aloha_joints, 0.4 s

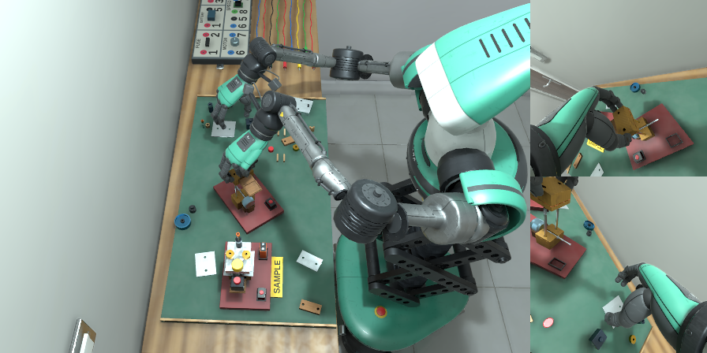R joints 65 36 -32 92 57 -86 3, 608 -183 123, 0 0 -100, 87 49 0, 63, tips 15 8 125, 24 86 125, 6 85 125, -10 40 66, -22 39 59. L joints 123 17 -104 86 77 -93 101, 577 40 178, 0 0 -100, -82 -57 0, 51, tips 15 -12 124, 24 -78 125, 7 -79 125, -10 -42 56, -22 -42 51. Torso joints 218. Base. Camera 497 733 1157, 1 -57 -82, -100 -2 0
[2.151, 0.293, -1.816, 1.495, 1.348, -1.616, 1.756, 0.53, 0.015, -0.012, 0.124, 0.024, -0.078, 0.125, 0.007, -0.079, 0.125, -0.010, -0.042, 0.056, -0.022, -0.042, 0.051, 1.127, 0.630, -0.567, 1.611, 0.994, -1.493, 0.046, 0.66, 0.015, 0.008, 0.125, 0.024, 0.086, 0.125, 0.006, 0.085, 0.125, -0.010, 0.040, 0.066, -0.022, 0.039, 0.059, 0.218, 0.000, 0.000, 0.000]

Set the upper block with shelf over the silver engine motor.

[2.141, 0.247, -1.830, 1.441, 1.358, -1.653, 1.717, 0.38, 0.016, -0.029, 0.122, 0.023, -0.069, 0.124, 0.006, -0.070, 0.123, -0.010, -0.042, 0.057, -0.021, -0.042, 0.051, 1.128, 0.630, -0.568, 1.612, 0.993, -1.493, 0.047, 0.66, 0.015, 0.008, 0.125, 0.024, 0.086, 0.125, 0.006, 0.086, 0.125, -0.010, 0.040, 0.066, -0.021, 0.039, 0.060, 0.218, 0.000, 0.000, 0.000]
